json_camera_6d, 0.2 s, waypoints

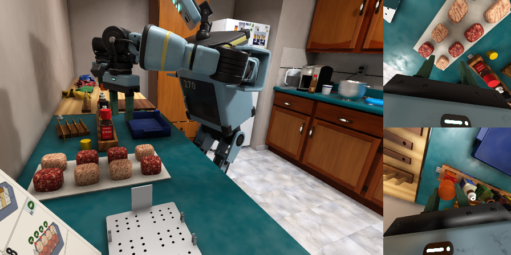R -475 -225 1148, -9 94 33, 86 24 -45, 36. L -213 -41 650, -8 94 33, -81 -25 53, 58. Base. Camera 378, 7 -94 -32
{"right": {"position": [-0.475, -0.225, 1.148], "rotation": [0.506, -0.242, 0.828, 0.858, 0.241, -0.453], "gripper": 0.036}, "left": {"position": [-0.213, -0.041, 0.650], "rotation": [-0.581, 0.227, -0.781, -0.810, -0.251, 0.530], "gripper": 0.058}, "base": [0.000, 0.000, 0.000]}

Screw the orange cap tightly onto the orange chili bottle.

{"right": {"position": [-0.481, -0.214, 1.139], "rotation": [0.505, -0.244, 0.828, 0.859, 0.241, -0.453], "gripper": 0.030}, "left": {"position": [-0.213, -0.041, 0.650], "rotation": [-0.581, 0.227, -0.781, -0.810, -0.251, 0.530], "gripper": 0.058}, "base": [0.000, 0.000, 0.000]}
